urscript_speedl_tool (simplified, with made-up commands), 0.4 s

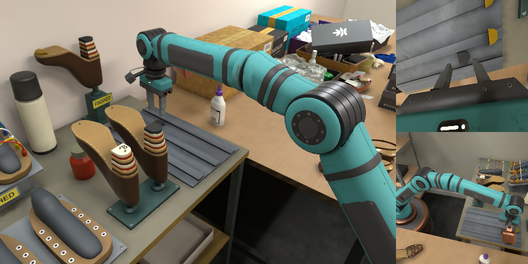R -122 546 914, 0 100 -1, -72 0 70, 48. Base. Camera 622, 2 57 82, 100 -3 0

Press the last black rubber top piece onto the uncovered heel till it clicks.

speedl(in_tool([-0.004, 0.002, 0.027, 0.00, -0.01, 0.00]), a=5)
rq_move(144)
set_base([0.000, 0.000, 0.000])
